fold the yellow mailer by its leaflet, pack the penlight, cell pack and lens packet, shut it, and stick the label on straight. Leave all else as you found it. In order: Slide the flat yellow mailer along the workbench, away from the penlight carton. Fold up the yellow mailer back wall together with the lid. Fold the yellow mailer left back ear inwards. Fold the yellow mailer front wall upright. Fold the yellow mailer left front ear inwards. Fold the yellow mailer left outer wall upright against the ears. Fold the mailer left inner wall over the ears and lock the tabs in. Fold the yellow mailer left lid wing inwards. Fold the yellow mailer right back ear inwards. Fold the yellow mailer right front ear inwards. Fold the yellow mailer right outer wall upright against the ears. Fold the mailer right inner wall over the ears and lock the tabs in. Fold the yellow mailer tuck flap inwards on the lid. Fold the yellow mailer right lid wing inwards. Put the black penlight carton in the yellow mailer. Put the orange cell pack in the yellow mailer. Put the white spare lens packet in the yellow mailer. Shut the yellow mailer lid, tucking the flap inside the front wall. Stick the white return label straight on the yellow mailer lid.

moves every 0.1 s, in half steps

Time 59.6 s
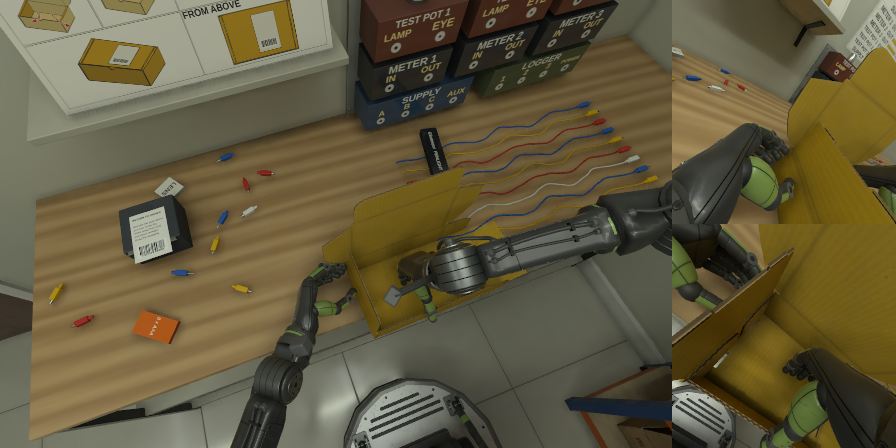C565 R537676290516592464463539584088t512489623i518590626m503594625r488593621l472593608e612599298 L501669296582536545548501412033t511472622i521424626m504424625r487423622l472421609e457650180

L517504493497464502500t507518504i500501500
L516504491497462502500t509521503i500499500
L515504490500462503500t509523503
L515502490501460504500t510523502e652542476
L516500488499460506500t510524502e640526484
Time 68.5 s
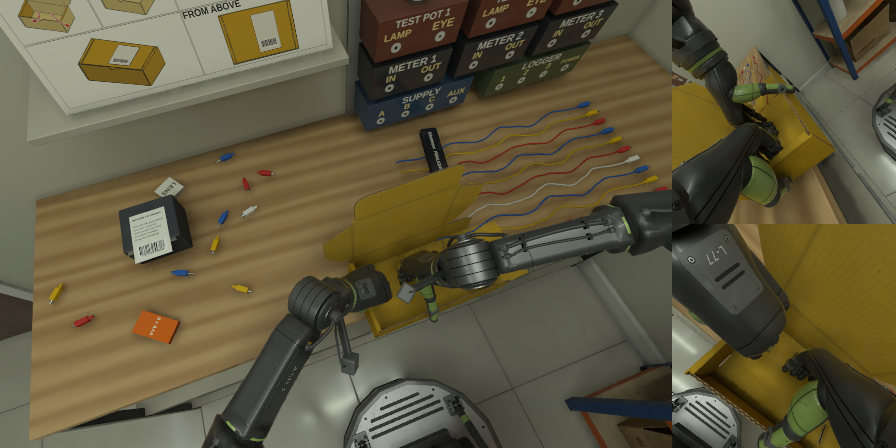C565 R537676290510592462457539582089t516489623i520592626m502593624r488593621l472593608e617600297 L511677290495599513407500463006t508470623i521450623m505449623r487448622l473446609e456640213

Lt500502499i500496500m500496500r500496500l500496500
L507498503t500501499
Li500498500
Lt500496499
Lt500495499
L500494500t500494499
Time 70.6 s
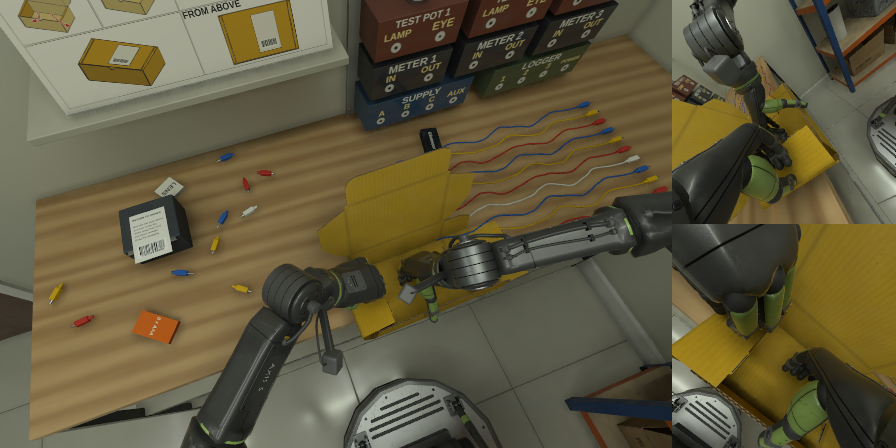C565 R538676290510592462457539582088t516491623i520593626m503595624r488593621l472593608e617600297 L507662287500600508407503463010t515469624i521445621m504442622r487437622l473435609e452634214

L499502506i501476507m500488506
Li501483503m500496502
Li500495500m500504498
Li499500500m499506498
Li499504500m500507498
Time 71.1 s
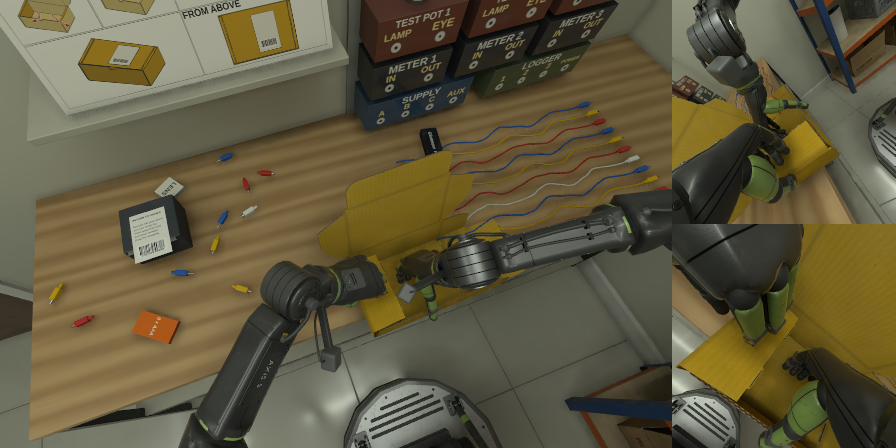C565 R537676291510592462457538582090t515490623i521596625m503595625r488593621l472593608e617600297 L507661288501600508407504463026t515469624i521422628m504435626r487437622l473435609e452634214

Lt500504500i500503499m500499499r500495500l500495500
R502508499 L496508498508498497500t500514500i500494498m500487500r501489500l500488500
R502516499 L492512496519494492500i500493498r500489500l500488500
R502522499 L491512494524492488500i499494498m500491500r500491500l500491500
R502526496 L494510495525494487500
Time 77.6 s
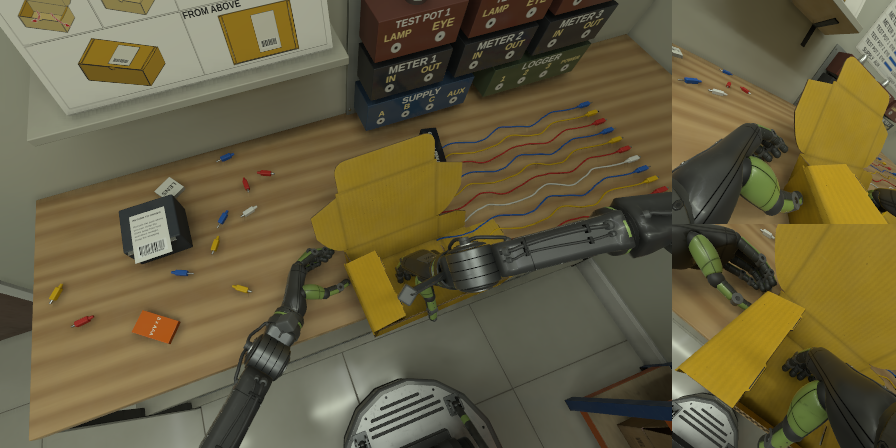C565 R537677291508593465456535583091t515487622i521593626m503592625r488593621l472593608e617600297 L494672306583535543546500411058t514492624i521419626m504419626r487418622l472416609e444634195

L504502509498528501500
L507502510498532501500t501499500e489428571
L508502511497536500500t501498500
L510502510497538500500t501497500
L511500512500538500500
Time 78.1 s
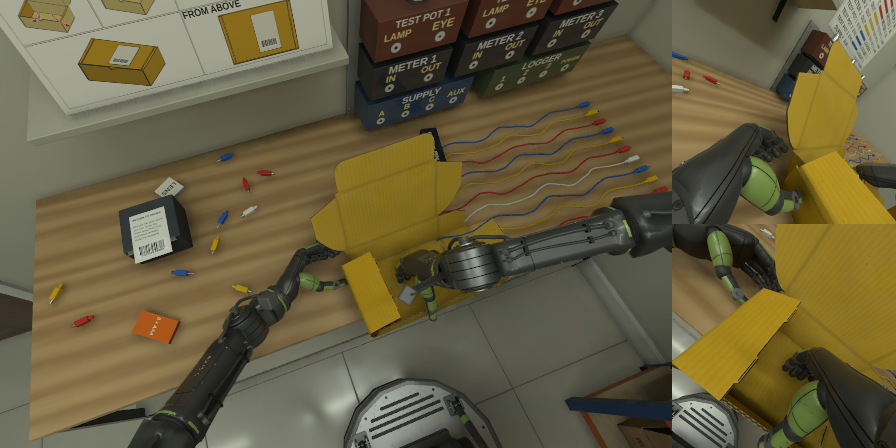C565 R537677291508593465456535583091t515487622i521593626m503592625r488593621l472593608e617600297 L496672307593534514515500401056t514490624i521419626m504419626r487418622l472416609e442615215

L511500512500538500500t502497500
L510500510500534500500
L507500507500520500500t501497500
hold
Lt501497500
hold
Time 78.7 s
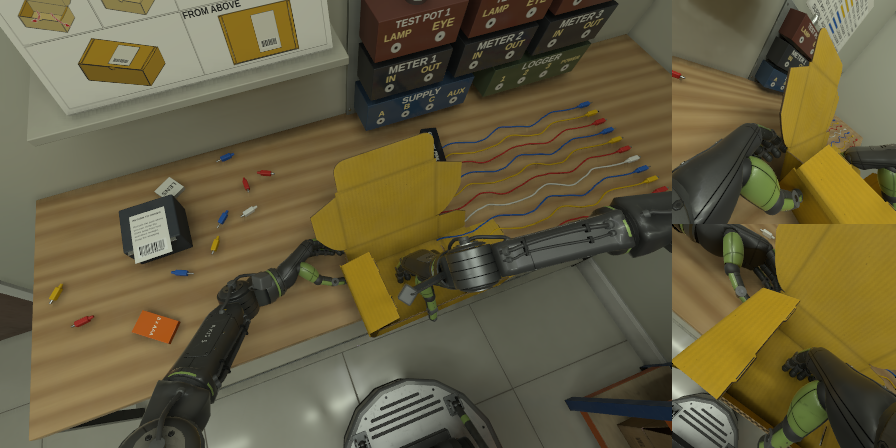C565 R537677291508593465456535583091t515487622i521593626m503591625r488593621l472593608e617600297 L498672308594534496495500400055t515489624i521419626m504419626r487418622l472416609e449614227

Lt501496500
Li500501500m500501500r500501500
L505500497t500494500i500505500m500505500r500505500l500504500
L508500487500502500500
L511500480500504500500t500498500i500501500m500501500r500506500l500506500
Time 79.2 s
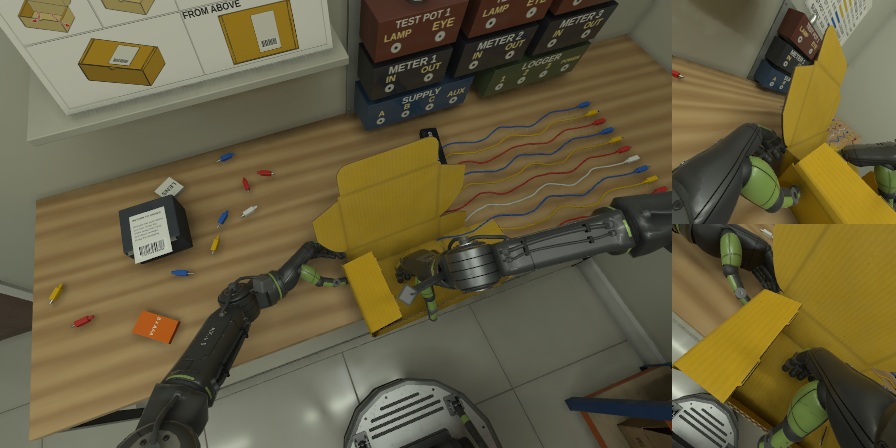C565 R537677291508593465456535583091t515487622i521593626m503591625r488593621l472593608e617600297 L499672306594534495494500400047t515484624i521421626m504423625r487423622l472420609e448613226

L512500479t501485498i500508499m500502499
L512498479t503473493i500515497m500506498
L511498480t503473493i500516497
L509500481t502484496i500514498m500508499r500502500l500503500
L510500483499500498500t501500501i500510499m500505500r500507500l500508500
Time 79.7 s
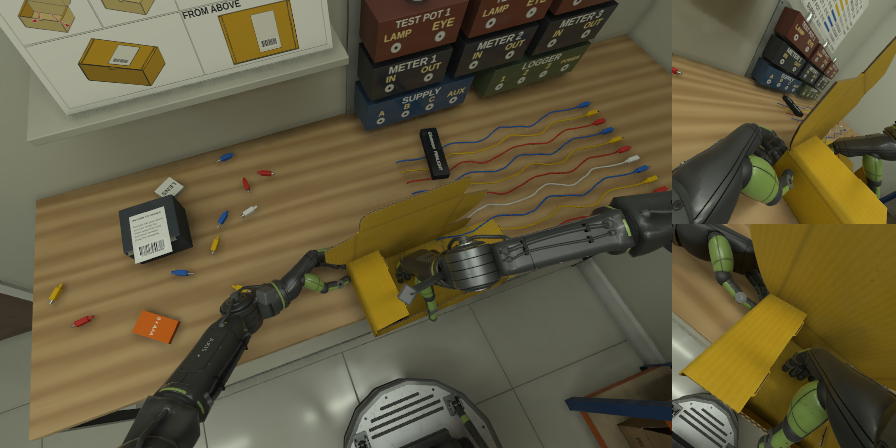C565 R537677291508593465456535583091t515486622i520592626m503591625r488593621l472593608e617600297 L501671301594534495495500400021t515462620i521424625m504426625r487427622l472425609e445612222

L514502482499492498500t501508503i500508499m500504500
L517502483500482500500t501511503i500507499
L520502483500476500500m500503500
L522502487499474498500t501507502i500506500
L522502489499482498500t501505501i500505499r500502499
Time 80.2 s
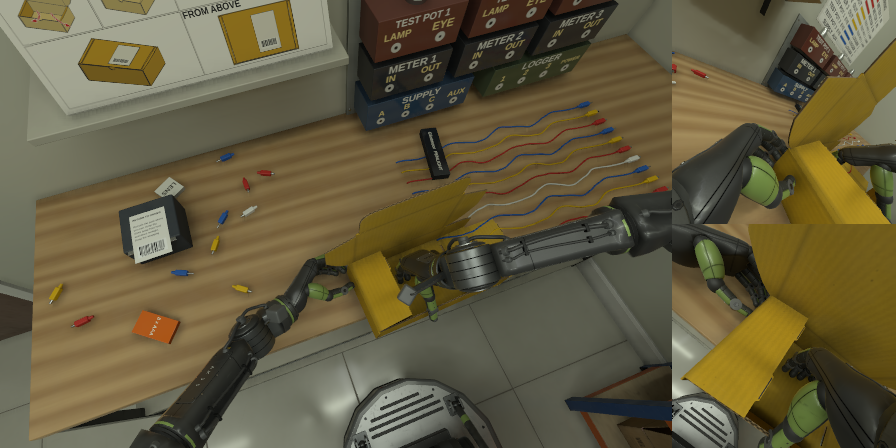C565 R536677291508593465456535583091t514485622i520592626m503591625r488593621l472593608e617600297 L501671300593535514515500401031t513470622i521424626m504424626r487430622l472431609e441615212

L521502492499492498500t502506502m500504499
Lt502507502i500505499
Lt502508502r501500500
Li500504500
L523502494499498498500t502509502
L526500492499492498500
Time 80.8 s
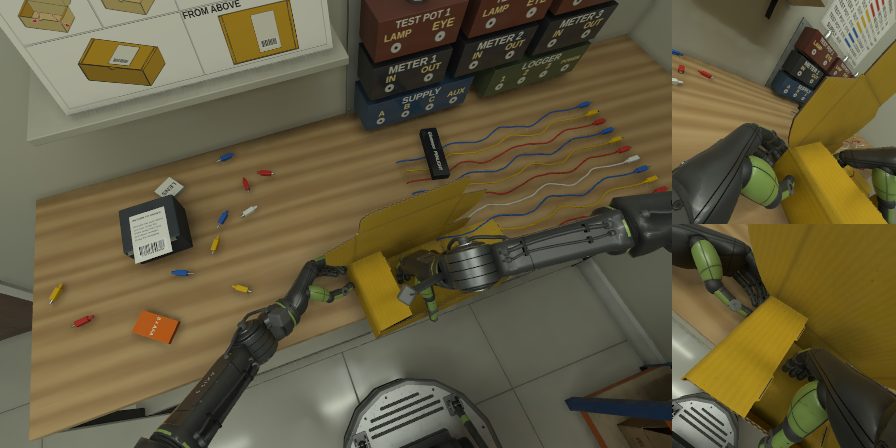C565 R536677291508593465456535583091t514485622i520592626m503591625r488593621l472593608e618600297 L501671300592535517518499402031t512470622i521423626m504424626r488431621l472431609e440616209

L525500487502484499500
L524500485502474499500
L522502487500470500500
L522502487497472500500m501505499
L522502487497474500500
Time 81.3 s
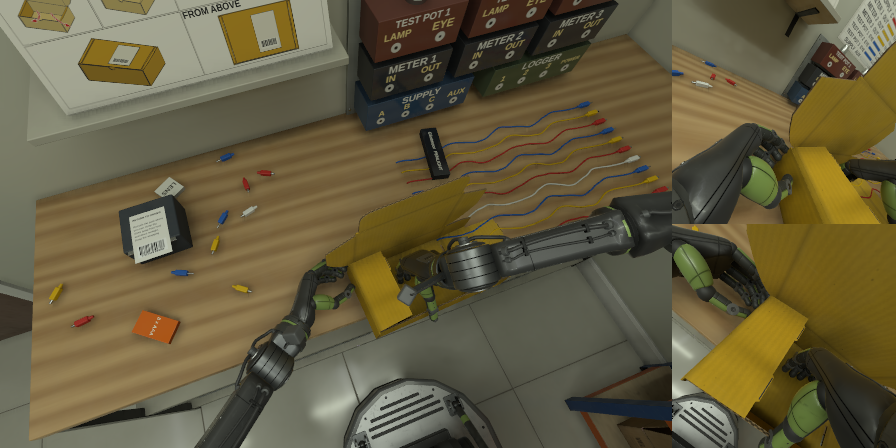C565 R537677291508593465456535583091t513485622i520592626m503591625r488593621l472593608e618600297 L501671298586536537540500408030t511467621i522420626m504424626r488431621l472431609e442631193

L520502486500470500500
L517502486500466500500e595614420
L512502489500462500500t505515504i500501500m500497500r500492500l500490500e607602434
L509502491500460500500e620590444
L509502491498462501500t505519504e631578454
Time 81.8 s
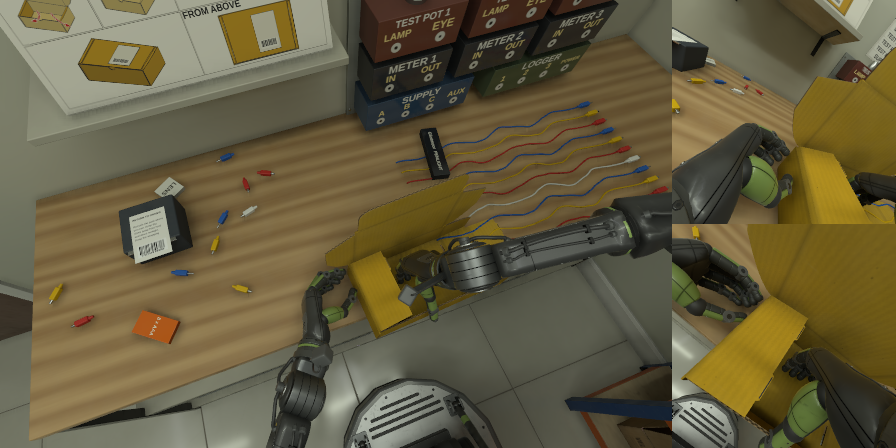C565 R537677291508593465456535583091t514486622i520592626m503591625r488593621l472593608e618600297 L501671295569538561566501425028t511468621i521425626m504425626r488425622l472423610e466656174

L510500490498462504500t506521504e638564463
L510500490499462506500t507523503e642552473
L513502491501462504500t507525503e640538479
L514502492501462504500t507525502e626524487
L514500492499464506500t507526501e619512494
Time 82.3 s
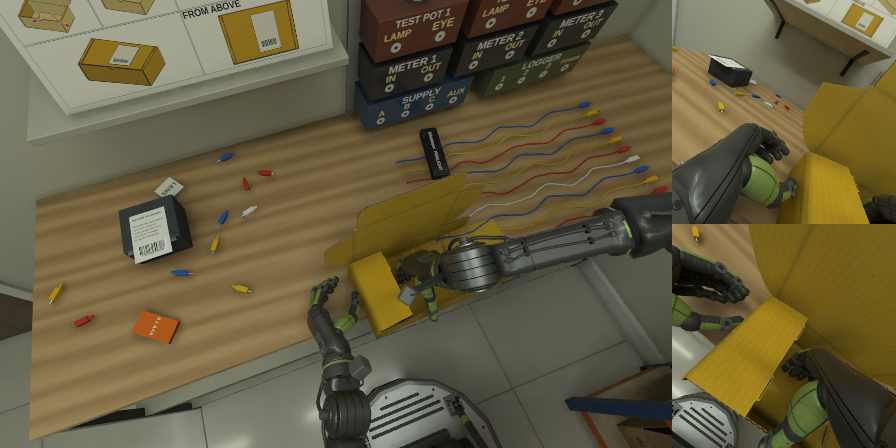C565 R537677291508593465456535583091t514486622i520592626m503591625r488593621l472593608e617600297 L500671292541541581588505453035t514474624i521424626m504424626r488423622l472421610e499668167

L517498493503472510500t507527501e607504495
L519498496506484518500t507527500e586498493
L522498499508498526500t506528500e552496490
L522500504509510530500t506529500
L525500504509516530500t505530500
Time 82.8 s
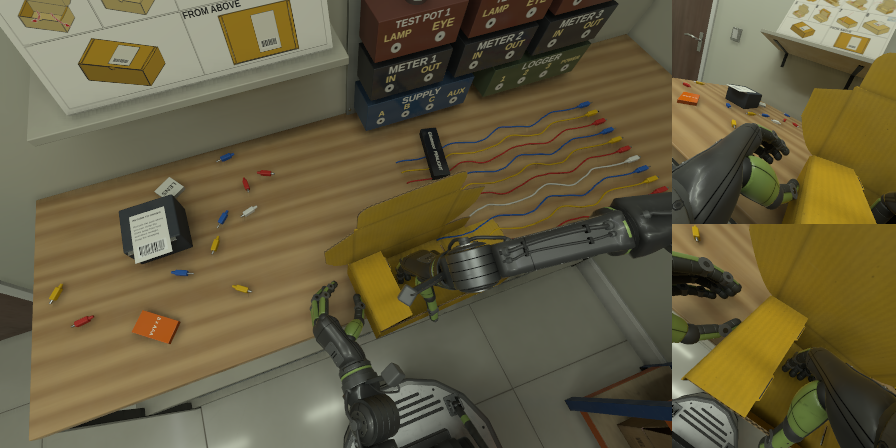C565 R537677291508593465456535583091t513486622i520592626m503591625r488593621l472593608e617600297 L500669290523542588589527464037t516477624i521424626m504424626r488423622l472421609e515668164

L528502505508518529500t505531499
L528504505508518529500t505532499
L528506505509518530500t506534499
L528506505509518530500t507534499
L529506506506520530500t509533498
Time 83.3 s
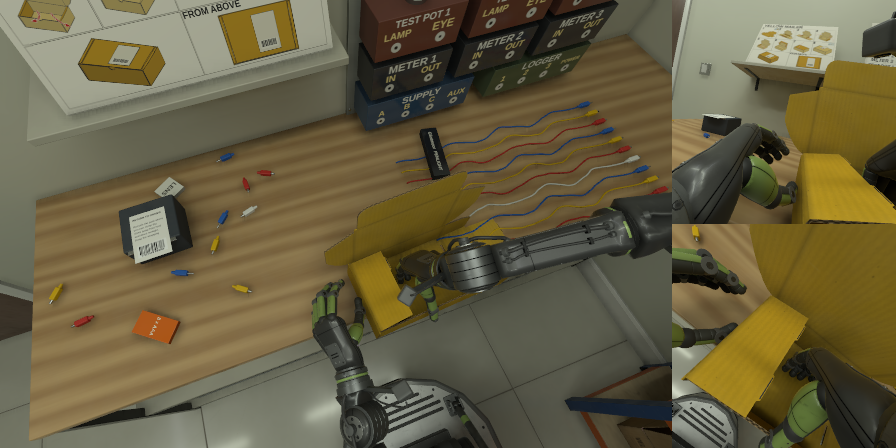C565 R537677291508593465456535583091t513486622i520592626m503592625r488593621l472593608e618600297 L502668289522541588571555456040t512480624i521424626m504424626r488423622l472421609e515668162

L527506508506520530500t511530498
L526504509509518530500t514525498
L527504508510518527500t516518499
L526504506510518527500t516515499e521500509
L525504507510518527500t517512499e507502510
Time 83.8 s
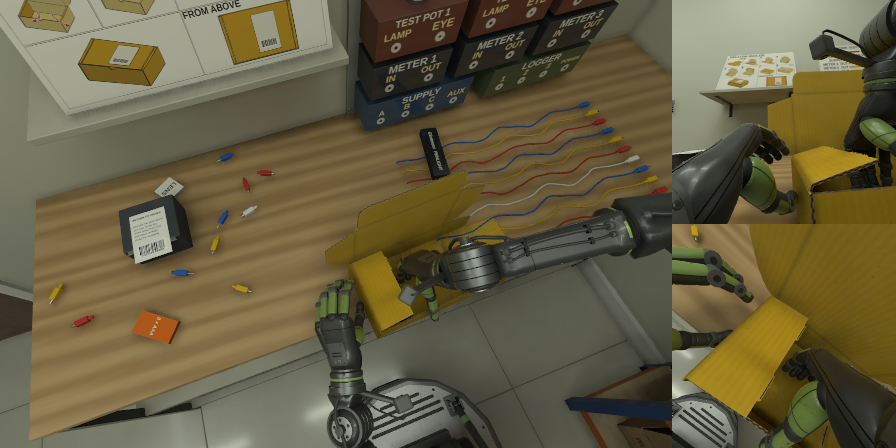C565 R537677291508593465456535583091t513486622i520592626m503592625r488593621l472593608e618600297 L504667289523542588546575452049t508488624i521424626m504424626r488423622l472421609e517668163

L522504507510516527500t517510499e503502510
L522504507508516529500t517507499e497502510
L522504507508518529500t516504499e481502508
L521502505510518527500t515503500e465502505
L521502505510518527500t514501500e453502504
